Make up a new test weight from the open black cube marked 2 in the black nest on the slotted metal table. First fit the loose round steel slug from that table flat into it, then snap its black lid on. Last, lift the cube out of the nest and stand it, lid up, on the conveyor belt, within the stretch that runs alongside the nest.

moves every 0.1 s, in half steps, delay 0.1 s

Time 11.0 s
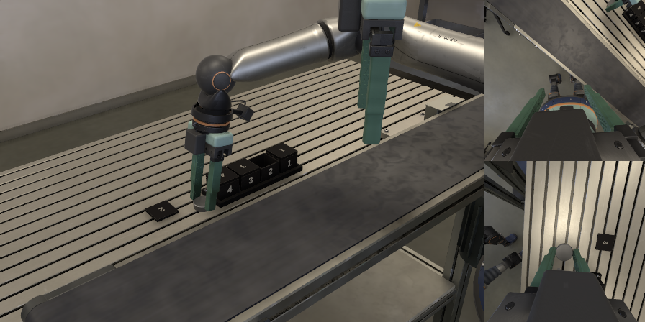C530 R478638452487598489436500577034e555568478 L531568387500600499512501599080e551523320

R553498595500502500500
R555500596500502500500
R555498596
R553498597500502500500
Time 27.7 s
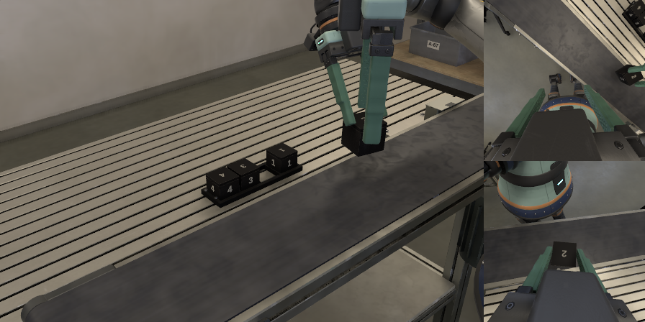C530 R547595440527580447411501455049e593565503 L531568387500600499512501599080e551522320

R530516453500470500500
R521530469500480500500
R511540487500490500500
R503536499
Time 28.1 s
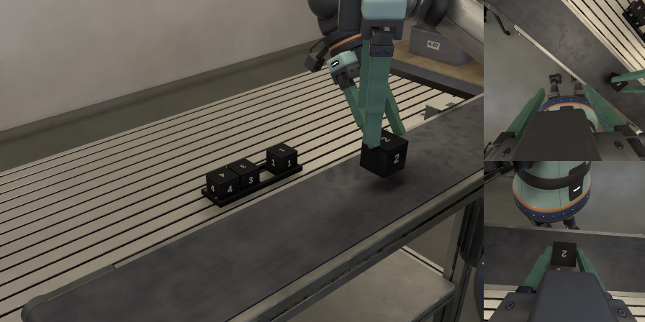C530 R552599432537581454421501439049e587564501 L531568387500600499512501599080e551523320

R499524502
R498516499
R500514500
hold
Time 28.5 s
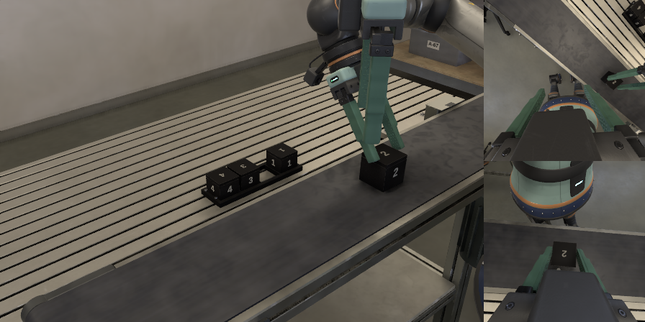C530 R552605432537580454421501438049e587566501 L531568387500600499512501599080e551523320

hold
hold
R500504500500500500504
R500502500500500500517
hold
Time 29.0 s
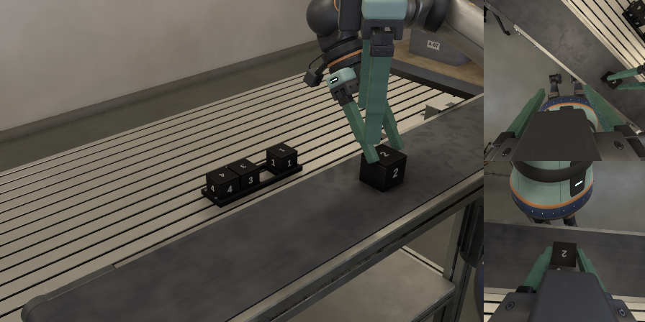C530 R552605432538580453421501438053e587566501 L531568387500600499512501599080e551523320

hold
hold
R500496500499500502509
R500486500
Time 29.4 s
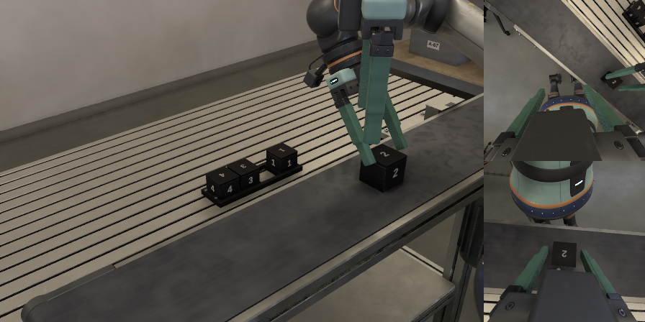C530 R552605432537580453421501438070e587567501 L531568387500600499512501599080e551523320

R499472502502500501506
R495454509509500505500
R489440515515500511500e497464491
R486436518520500515500
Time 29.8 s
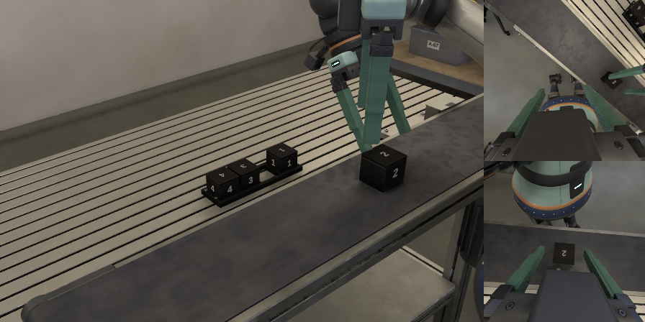C530 R551598433534583457421501438080e587564501 L531568387500600499512501599080e551523320

R484440518520500517500
R487456515515500513500
R493472510510500507500
R496486505
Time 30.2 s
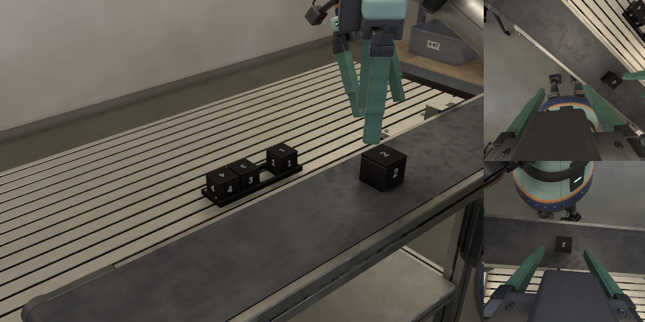C530 R548586437525591468421500438080e586557498 L531568387500600499512501599080e551522320

R499496502502500501500
hold
hold
hold
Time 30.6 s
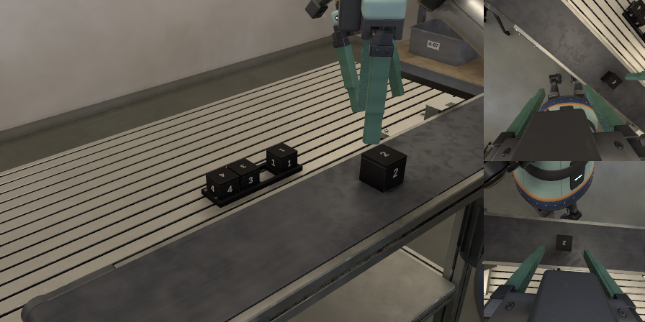C530 R548585437524592470421501439080e585556498 L531568387500600499512501599080e551523320

hold
hold
hold
hold
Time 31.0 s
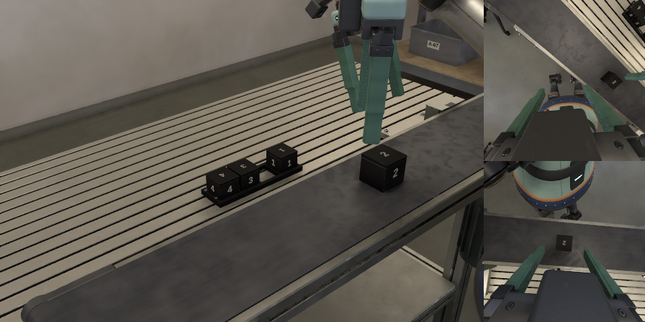C530 R548585437524592470421501439080e585556498 L531568387500600499512501599080e551523320

hold
hold
hold
hold
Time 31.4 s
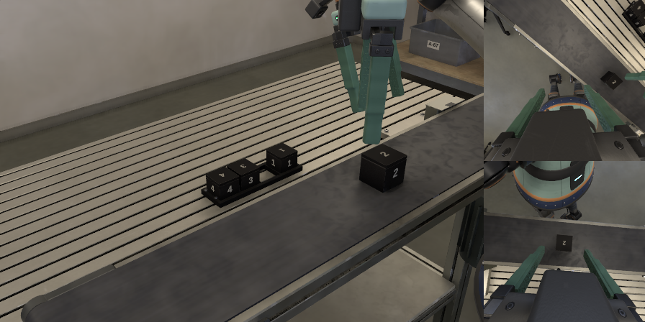C530 R548585437524592470421501439080e585556498 L531568387500600499512501599080e551523320

done
